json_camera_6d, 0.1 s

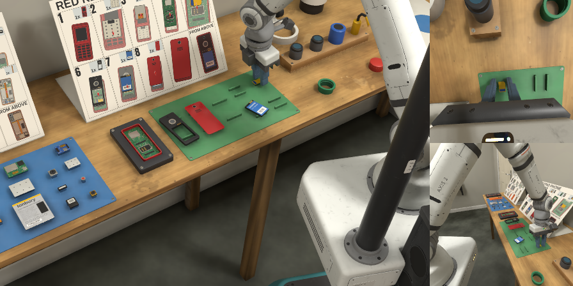R 122 -176 1669, 8 62 78, 56 62 -55, 23. Camera 1886, 6 -70 -72
{"arm": {"position": [0.122, -0.176, 1.669], "rotation": [0.826, -0.479, 0.297, 0.558, 0.618, -0.555], "gripper": 0.023}}

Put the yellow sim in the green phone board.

{"arm": {"position": [0.122, -0.176, 1.668], "rotation": [0.826, -0.479, 0.297, 0.558, 0.618, -0.555], "gripper": 0.020}}
